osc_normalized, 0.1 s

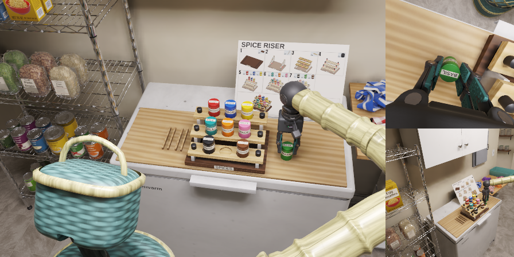R 701 -421 70, 0 0 -100, 11 99 0, 39. Camera -277 -271 1077, 72 14 -68, 11 -99 -8

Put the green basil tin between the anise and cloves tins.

[0.002, 0.001, 0.084, 0.000, 0.000, 0.000, 0.37]
